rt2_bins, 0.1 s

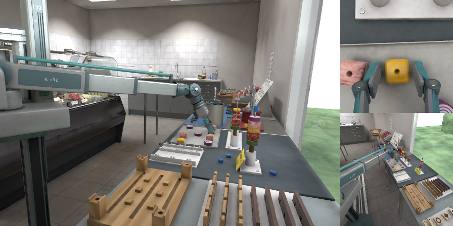R 415 848 845, 42 27 -87, 53 -85 -1, 47. Base. Camera 1110 -117 1167, -71 67 -20, 68 73 3

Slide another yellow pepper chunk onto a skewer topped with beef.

0 128 128 128 128 128 128 173 128 128 128
